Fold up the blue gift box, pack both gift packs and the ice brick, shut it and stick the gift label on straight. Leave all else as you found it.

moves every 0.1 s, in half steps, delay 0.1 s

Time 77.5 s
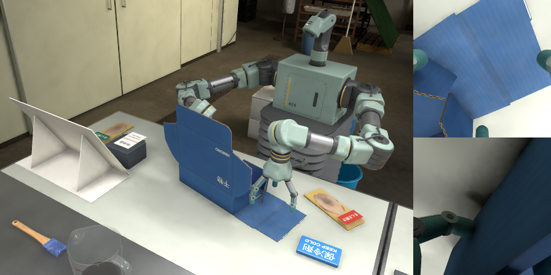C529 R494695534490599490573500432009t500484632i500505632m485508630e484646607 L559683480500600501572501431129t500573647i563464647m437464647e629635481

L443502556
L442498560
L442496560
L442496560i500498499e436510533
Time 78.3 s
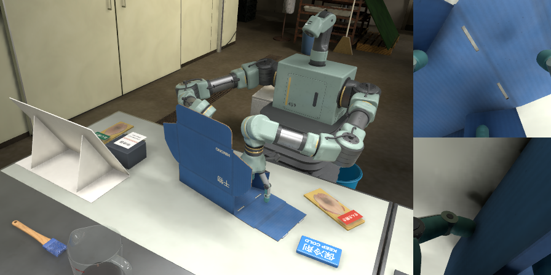C529 R494695534490599490573500432009t500484632i500505632m485508630e484646607 L541686496500600501572500431129t500573647i562464647m437464647e610638489

L575488433i501499500m499499499
L580488430
L578488431i501500500
L559490446500498500500i500501500
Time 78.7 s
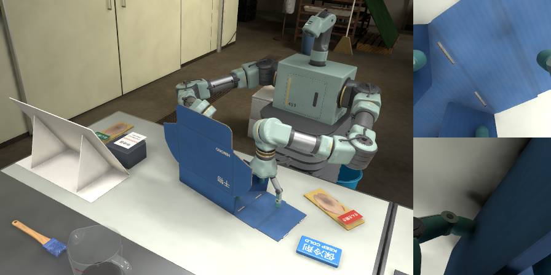C529 R494695534490599490573500432009t500484632i500505632m485508630e484646607 L551685487500600500572501431131t500573647i563462646m437463646e621637484

L535494469
hold
hold
hold
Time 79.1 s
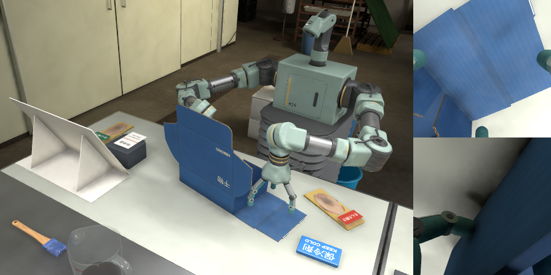C529 R495695534490599490573500432010t500484632i500505632m485508630e484646607 L558684480500600501573501431131t500573646i563463646m437463646e628636481

hold
L508494501t500498500i498501500m503502500
Rt500508496i493490491m505498497 L514490500t500490500i491505500m510506500
Rt500513492i488487485m511494492 L518488499t500488500i489506500m512507500
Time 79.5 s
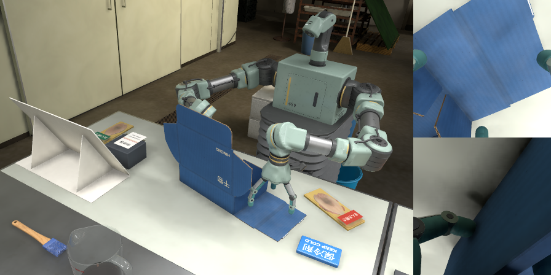C529 R494695534490599490573500432010t500484632i500505632m485508630e484646607 L558684480500600500573500431129t500572647i563464646m437463646e628636481

Rt500514491i486486482m512494491 L521486497i489506500m511507500
Rt500515491i484485482m512493492 L521486497t500495500i489506500m512507500
L521486497t500496500i489507500m512507500
Rm512493491 L521488497t500495500i489507500m511507500
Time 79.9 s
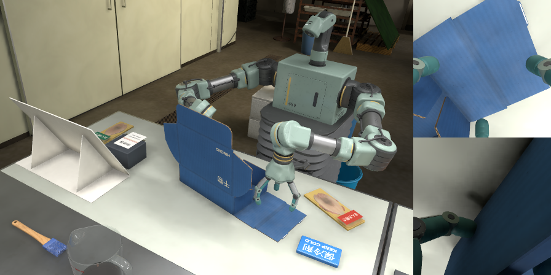C529 R494695534490599490573500432008t500485632i499506632m487507629e484646607 L561682479500600500573500431100t500560647i550471646m451472646e631635480

L521490497t500493500i490506497m511506495
L521492495t500491500i490506493m510506491
L521496495502500502500t500491500i489506488m510506488
L521498495t500490498i495503494m504502494
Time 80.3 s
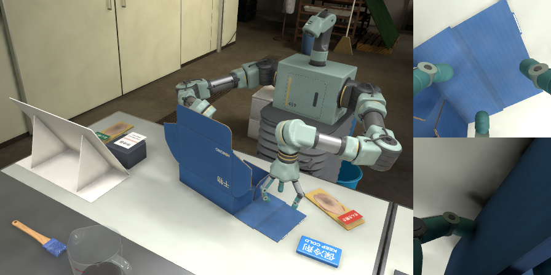C529 R494695534491599490573500432007t500486632i499506632m487507630e484646608 L565680479500600500573501431073t500552647i536479643m466481641e634634479

L521504493503500505500t500488492i496502494m503502495
L517506493505502505500t500488489i497502496
R502498502 L515510492505502505500t500490490i500500499m500500499
R499498508493502507500 L513510492505502505500t500492498i494504497m506503497
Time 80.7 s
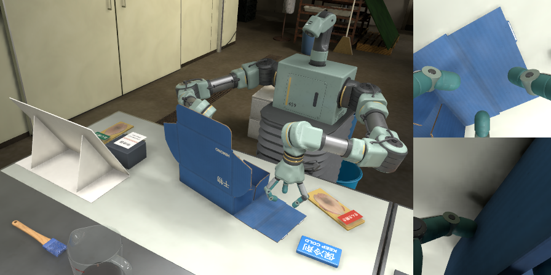C529 R494695534490599490573500432007t500486632i499506632m487507630e484646607 L568681477498600502573503431052t500537639i528484634m472484633e638635478

R497498518483502516500e491502533 L511512492505500505500t500503503i499500499m501500500
R496498524479502521500e487500546 L509514493505500507500t500501500i500500499
R496498528476502523500e486496550 L509514493505500507500t500498497i499501499m501501500
R496498526476502525500e489496547 L509514493505500507500t500498496i501499500m498499500
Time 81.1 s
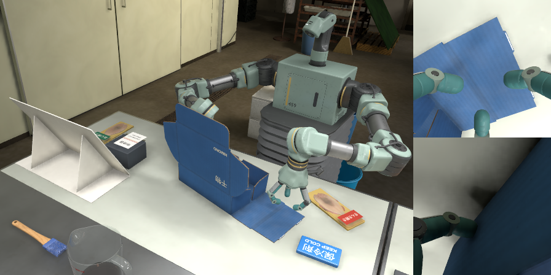C529 R494695535484597483573500431008t500486632i499506632m487507630e482646612 L569683476495600505572508431047t500534638i526485632m474485632e642638478

R496500526476502523500e491500547 L509514493505500505500
R497506518481500515500 L507516495503500505500t500500498
R500516510 L507518495503500505500
R501522504 L505518497
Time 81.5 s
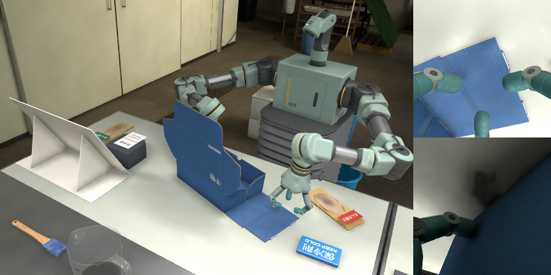C529 R493695539472591471572500431008t500486632i498506632m486507630e481645620 L570686475491599508572512431047t500532633i527484632m473484632e644641478

R502530502i487484483 L505518497
R502538502 L502520498
R502544502 L500520500
R501542504 L498520500
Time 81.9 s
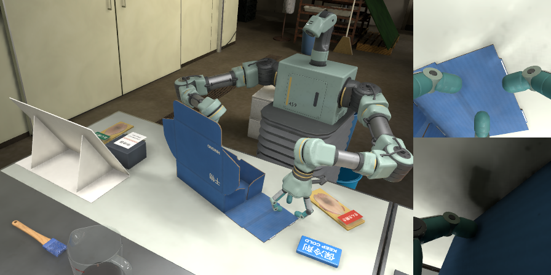C529 R492696539470590468572500431009t500486631i496507630m485507629e481647621 L571690474490599509571514431048t500532633i527484632m472484632e645643478

L498518500
R501536504 L498514500
hold
R501534504502500498500
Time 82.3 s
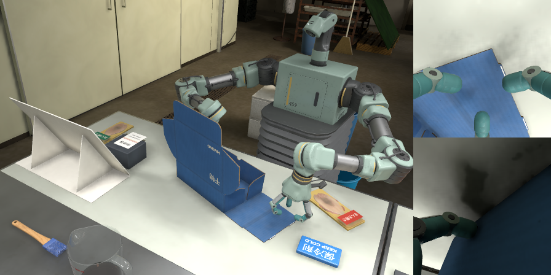C529 R492697539470590468572500431010t500486631i496506630m484507629e481648621 L571693474490599509571514431048t500532633i527484632m472484632e645645479

hold
hold
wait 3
L496498501
hold
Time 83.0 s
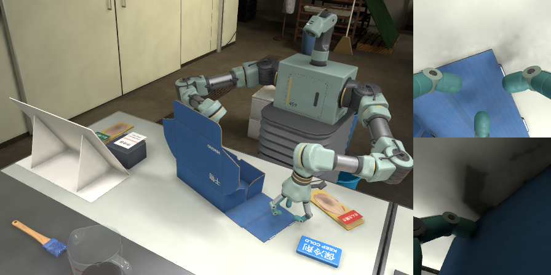C529 R492697539470590469572500431010t500486631i496506630m484507629e481647621 L571693474490599509571514431048t500532633i527484632m472484632e645646479

hold
hold
L484500487500504500500
L472502473500508500500
L461504462500510500500
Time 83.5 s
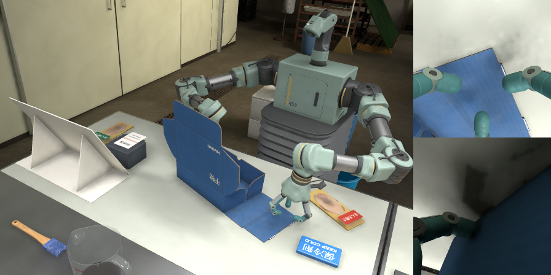C529 R492697539470590469572500431010t500485631i496506630m484507629e481647621 L571693474490599509571514431048t500532633i527484632m472484632e645646479

L460506459500512500500
L463514464500512500500
L470522471500512500500
L481526481
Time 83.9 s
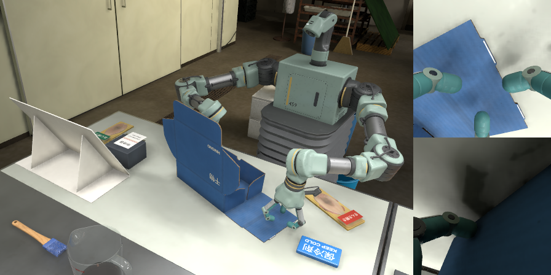C529 R492698539470590469572500431010t500486631i496506630m484507629e481647621 L564695467490599510566514427048t500532633i527484632m472484632e637644480

L491524491
L496516497
hold
hold
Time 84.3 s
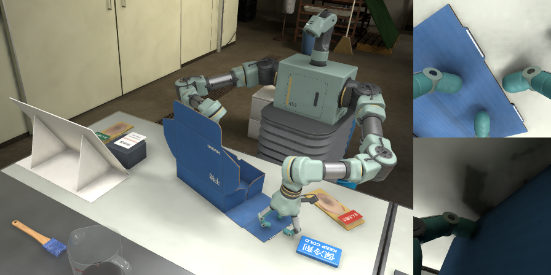C529 R492698539470590469572500431010t500485631i496506630m484507629e481647621 L562699465491599511564514424047t500531632i527484632m472484632e634645481

hold
L495500505
L493500509
L490500511t500501501
L490500511
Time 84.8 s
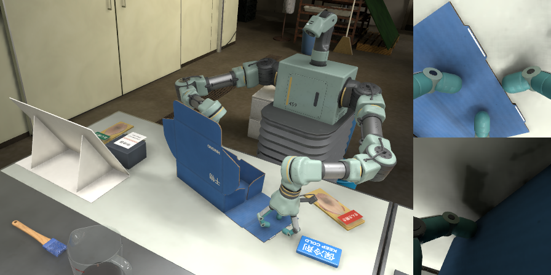C529 R492698539470590469572500431010t500485631i496506630m484507629e481647621 L561699465491599510564514424047t500531632i527484632m472484632e633645481

hold
L495498505502500500500
L497486504513500510500
L497474504523500520500t500499501
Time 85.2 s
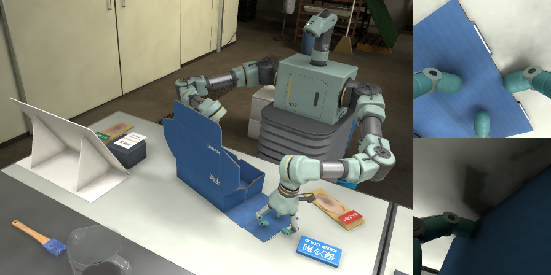C529 R492698539470590469572500431010t500485631i496506630m484507629e481647621 L561699466491599511564514424048t500533633i527484632m472484632e633645481

L500464502532500527500
L500460500536500530500
L498462502537500532500t500496499
L498462502537500532500t500495498
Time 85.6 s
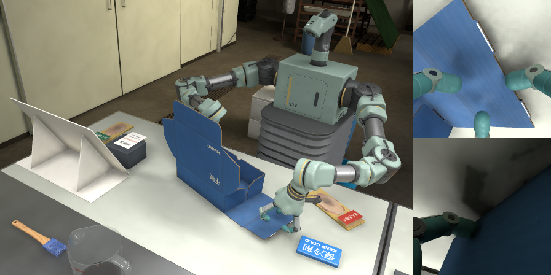C529 R492698539470590469572500431010t500485631i496506630m484507629e481647621 L561693466476593528560537429050t500535634i527484632m472484632e637646480

L495464503537500532500
L493466507536502530500t500494498
L488464514529502523500t500494498
L482462522520502517500e491510503
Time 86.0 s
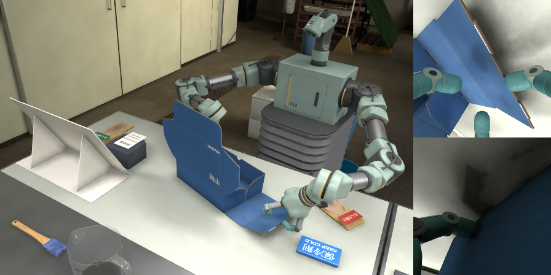C529 R492698539470590469572500431010t500485631i496506630m484506629e481647621 L561687466461580546552560439049t500533633i527484632m472484632e640648480

L475462529t500495499
L475468529
L490490513500500498500t500498501
L507516491495500495500t500499502
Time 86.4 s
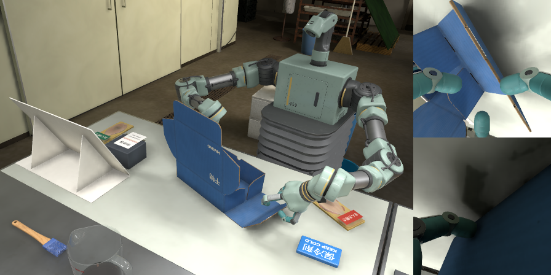C529 R492698539470590469572500431010t500485631i496506630m484506629e481648621 L558680470457575550548566443046t500529631i527484632m472484632e639649480

L523536471489500490500t500502501
L530546464486500488500t500503501
L525552471484500485500
L518556478484500485500
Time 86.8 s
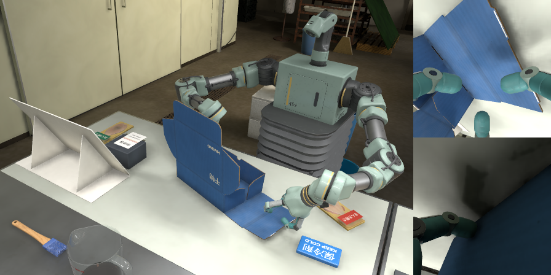C529 R492698539470590469572500431010t500485631i496506630m484506629e481647621 L561687465461580546551560439047t500530633i527484632m472484632e640649480

L510542487488500488500t500501500
hold
hold
hold
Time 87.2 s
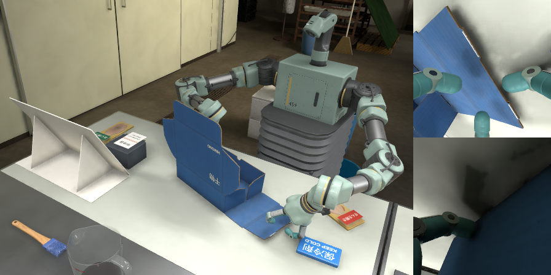C529 R492698539470590469572500431010t500485631i496506630m484506629e481647621 L563693463466585541555553435047t500532633i527484632m472484632e640650480

hold
L488504514
L475508529
L468504539
L465490541
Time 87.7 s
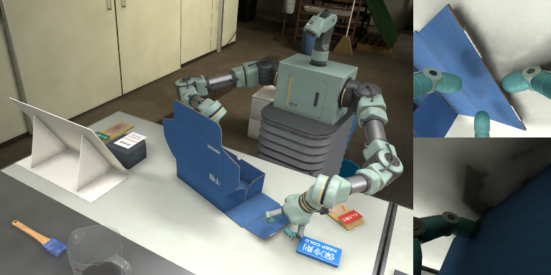C529 R492698539470590469572500431010t500485631i496506630m484506629e481647621 L562694465466585540555553435047t500531633i527484632m472484632e639650481

L463464543
L458436550t500496500
L453416557t500490499
L447414565t500486499
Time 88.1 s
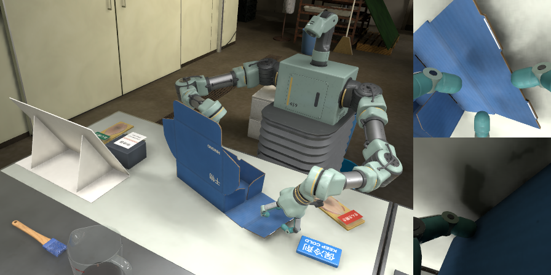C529 R493698539470590469572501430010t500484631i495505630m484506629e481648621 L559689468466586539556551435054t500542633i527484632m472484632e638649481

L445420568t500486499
L445430566t500491501
L448430561t500495501e456480509
L445436566t500498502e449482512
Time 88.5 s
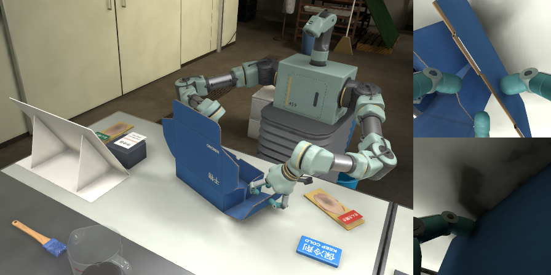C529 R492698539471591469572500431010t500484632i495505630m484505629e481648621 L550675479467585540555552435045t500528632i527484632m472484632e632643481

L440452572t500500501e445492518
L435464577t500501500
L433480579t500502499
L438492575t500503500
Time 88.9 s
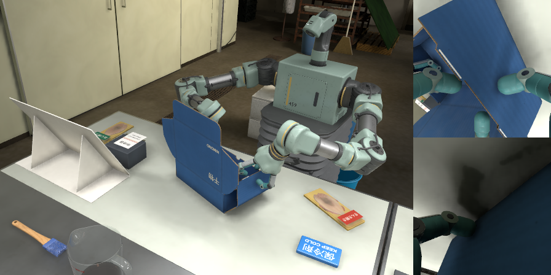C529 R492698539470591469572500431010t500484632i495505630m484505629e481648621 L541666490466585540555553435044t500527633i527484632m472484632e624641483

L455498554t500503500
R504530501 Lt500503501
Lt500503501
L498500502t500503501
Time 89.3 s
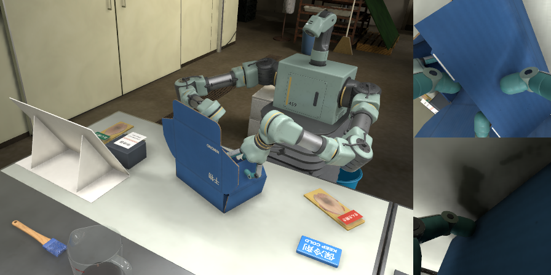C529 R492698539471591469572500431010t500484632i495505630m484505629e481647621 L532665500466585540555553435046t500529632i527484632m472484632e616641486

hold
Lt500502501
L513496484498500500500
L537488455496500497500
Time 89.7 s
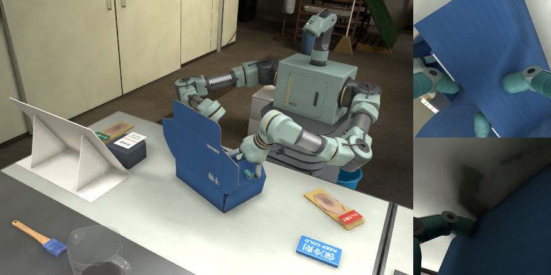C529 R492698539470591469572500431010t500484632i495505630m484505629e481647621 L532665500466585540555553435048t500532632i527484632m472484632e616641486

L560482426493500495500t500501501
L574478412489500490500
L567468419484500487500
L552450439479500480500
